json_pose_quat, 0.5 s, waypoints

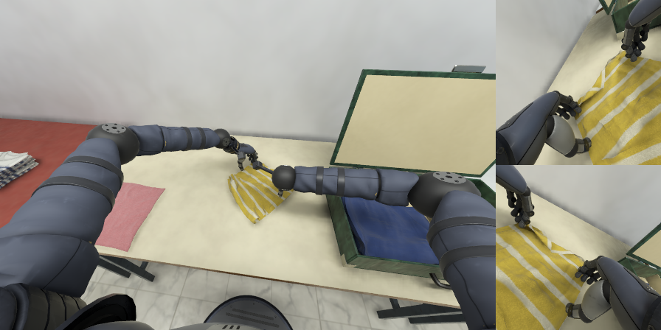R 562 -62 47, 5 1 -100, 92 -40 4, 52, tips 14 13 124, 21 80 125, 4 80 125, -13 80 122, -27 83 110. L 671 108 45, 1 -4 -100, -74 68 -4, 52, tips 15 -14 124, 21 -80 126, 4 -81 126, -13 -80 122, -28 -82 109. Base. Head 10 45. Camera 130 14 595, 70 12 -71, 17 -99 0
{"right": {"position": [0.562, -0.062, 0.047], "rotation": [0.010, 0.835, 0.550, 0.022], "gripper": 0.052, "thumb": [0.014, 0.013, 0.124], "index": [0.021, 0.080, 0.125], "middle": [0.004, 0.080, 0.125], "ring": [-0.013, 0.080, 0.122], "little": [-0.027, 0.083, 0.110]}, "left": {"position": [0.671, 0.108, 0.045], "rotation": [0.002, 0.402, -0.915, 0.022], "gripper": 0.052, "thumb": [0.015, -0.014, 0.124], "index": [0.021, -0.080, 0.126], "middle": [0.004, -0.081, 0.126], "ring": [-0.013, -0.080, 0.122], "little": [-0.028, -0.082, 0.109]}, "base": [0.000, 0.000, 0.000], "head": [0.173, 0.786]}

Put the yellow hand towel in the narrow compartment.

{"right": {"position": [0.562, -0.062, 0.018], "rotation": [0.011, 0.834, 0.551, 0.021], "thumb": [0.015, 0.014, 0.124], "index": [0.021, 0.079, 0.125], "little": [-0.027, 0.082, 0.110]}, "left": {"position": [0.672, 0.107, 0.017], "thumb": [0.015, -0.013, 0.124], "middle": [0.004, -0.080, 0.126], "little": [-0.027, -0.082, 0.109]}}
